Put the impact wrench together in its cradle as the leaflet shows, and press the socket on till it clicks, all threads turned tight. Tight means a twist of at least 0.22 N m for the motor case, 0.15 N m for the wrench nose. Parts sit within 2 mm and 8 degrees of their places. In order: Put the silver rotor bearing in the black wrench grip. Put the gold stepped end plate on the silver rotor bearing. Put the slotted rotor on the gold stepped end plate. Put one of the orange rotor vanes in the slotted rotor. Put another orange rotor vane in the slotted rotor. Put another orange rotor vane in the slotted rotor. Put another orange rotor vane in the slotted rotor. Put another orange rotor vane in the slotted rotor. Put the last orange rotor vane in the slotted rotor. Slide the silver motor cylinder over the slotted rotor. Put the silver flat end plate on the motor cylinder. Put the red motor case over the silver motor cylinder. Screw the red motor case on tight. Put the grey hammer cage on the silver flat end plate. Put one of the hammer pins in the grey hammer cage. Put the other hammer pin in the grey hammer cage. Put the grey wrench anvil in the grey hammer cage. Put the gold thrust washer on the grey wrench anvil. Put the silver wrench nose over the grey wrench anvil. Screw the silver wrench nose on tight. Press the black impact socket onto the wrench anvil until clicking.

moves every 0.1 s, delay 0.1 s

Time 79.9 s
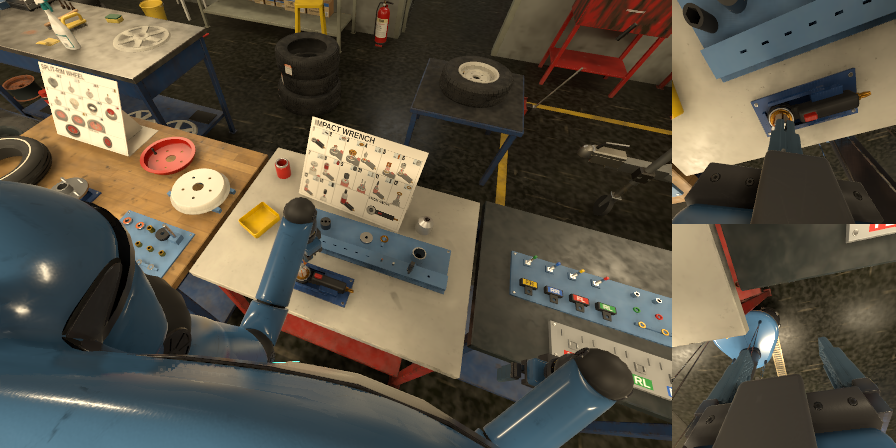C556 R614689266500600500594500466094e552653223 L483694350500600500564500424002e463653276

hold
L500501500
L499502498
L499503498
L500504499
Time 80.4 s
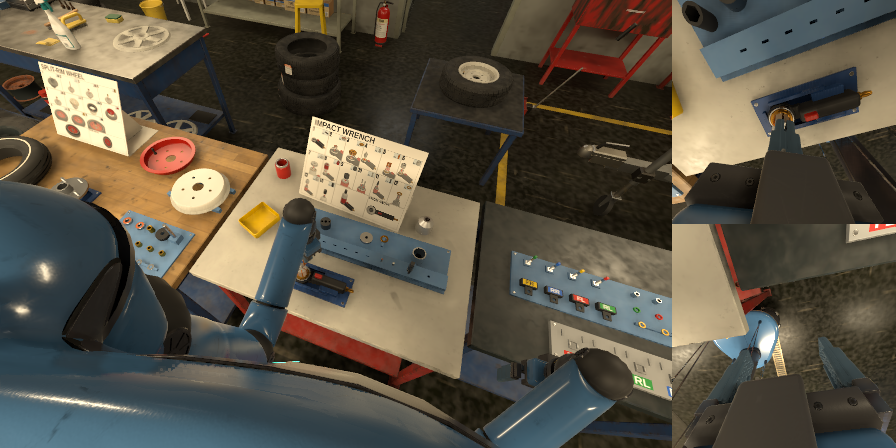C556 R614689266500600500594500466094e552653223 L482695350500600500564500423002e462653275

L501505500
L501506501
hold
hold
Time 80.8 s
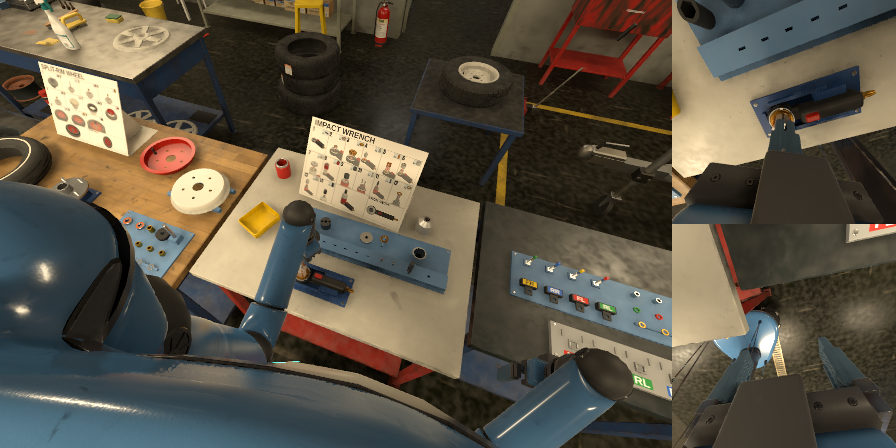C556 R614689266500600500594500466094e552653223 L482697350500600499564500423002e462653275

L502501500
hold
hold
L501508501
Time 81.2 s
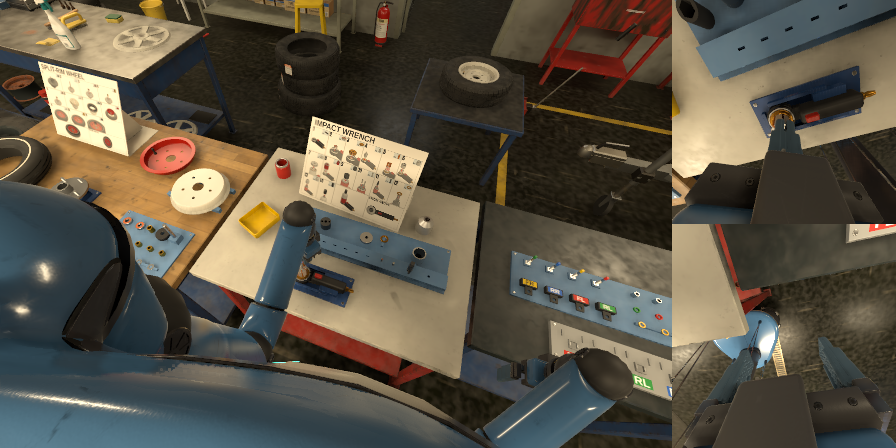C556 R614689266500600500594500466094e552653223 L482697350500600500564500424002e462653275

L501514501
L501514501
L502510501501500500510
L502506500501500500507
